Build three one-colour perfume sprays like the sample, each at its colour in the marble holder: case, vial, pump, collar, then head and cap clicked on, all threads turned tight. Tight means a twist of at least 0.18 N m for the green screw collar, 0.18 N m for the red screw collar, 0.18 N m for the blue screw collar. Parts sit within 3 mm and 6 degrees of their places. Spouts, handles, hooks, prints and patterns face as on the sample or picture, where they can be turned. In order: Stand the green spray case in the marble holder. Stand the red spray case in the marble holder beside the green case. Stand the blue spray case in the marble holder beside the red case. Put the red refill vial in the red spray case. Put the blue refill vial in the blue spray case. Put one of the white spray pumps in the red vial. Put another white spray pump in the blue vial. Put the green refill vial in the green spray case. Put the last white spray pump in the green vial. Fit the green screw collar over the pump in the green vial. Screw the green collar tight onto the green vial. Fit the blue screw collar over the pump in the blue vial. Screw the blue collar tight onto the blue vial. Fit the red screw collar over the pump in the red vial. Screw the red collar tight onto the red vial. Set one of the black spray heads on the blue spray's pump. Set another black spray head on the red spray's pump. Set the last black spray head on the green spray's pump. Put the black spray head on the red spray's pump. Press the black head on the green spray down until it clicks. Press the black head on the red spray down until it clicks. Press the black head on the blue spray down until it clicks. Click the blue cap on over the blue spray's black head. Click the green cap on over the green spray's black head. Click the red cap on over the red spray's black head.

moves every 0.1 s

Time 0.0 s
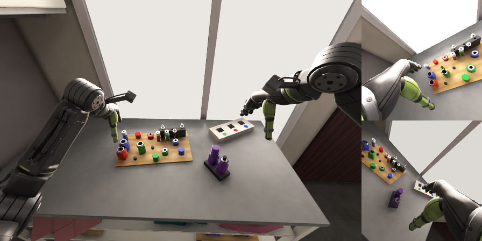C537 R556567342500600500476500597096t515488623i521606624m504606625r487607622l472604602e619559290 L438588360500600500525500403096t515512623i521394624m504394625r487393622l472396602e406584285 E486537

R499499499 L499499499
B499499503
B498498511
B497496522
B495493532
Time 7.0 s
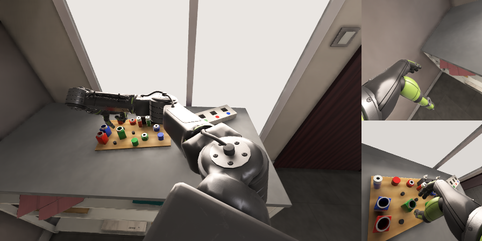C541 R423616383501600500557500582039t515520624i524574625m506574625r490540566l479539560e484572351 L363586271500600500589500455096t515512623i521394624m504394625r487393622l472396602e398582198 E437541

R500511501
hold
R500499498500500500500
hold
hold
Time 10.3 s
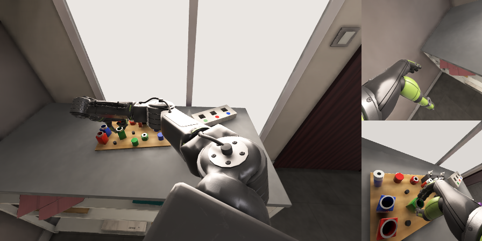C541 R422626384500600500561500579028t514525625i524568626m506568626r490540566l479539560e482576349 L363586271500600500589500455096t515512623i521394624m504394625r487393622l472396602e398582199 E437541

Ri500499500m500495500
Rt501502499i499498499m500499499
Rt500509498i499497499m500499499r500500499l500500499
Rt500510498r500500497l501500497
hold
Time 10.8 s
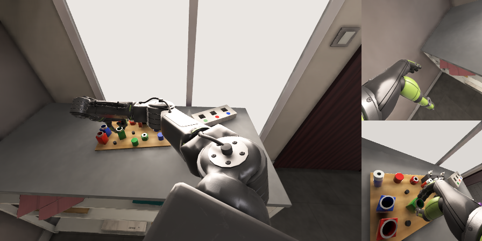C541 R422626384500600500561500579025t515525624i524567625m506565625r490540566l478539559e482576349 L363586271500600500589500455096t515512623i521394624m504394625r487393622l472396602e398582199 E437541

Rt501507499m500497499r500500497
Rr500500497l500500498
Rl500500498
hold
R501494499i499495499r500501498l500501498
R502485499e500491503
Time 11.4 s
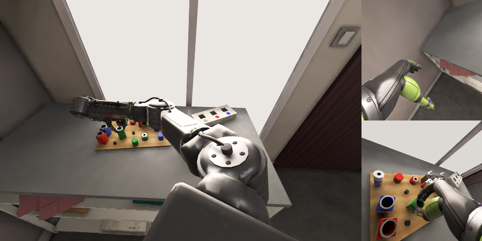C541 R422625384500600500561500579025t514526624i524567626m506565625r490540560l478540554e482576349 L363586271500600500589500455096t515512623i521394624m504394625r487393622l472396602e398582198 E437541

R510476502
R524471506500501500500
R539477511500502500500
R550488515500502500500
R556496516500502500500
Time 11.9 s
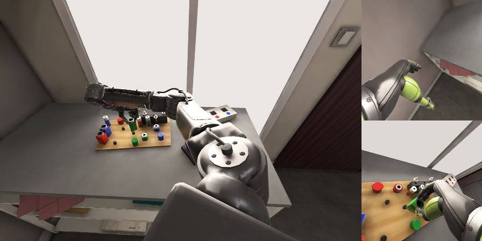C541 R441615390500600500563500578025t514526624i524567626m506565625r490541560l478540554e497572357 L363586271500600500589500455096t515512623i521394624m504394625r487393622l472396602e398582198 E437541

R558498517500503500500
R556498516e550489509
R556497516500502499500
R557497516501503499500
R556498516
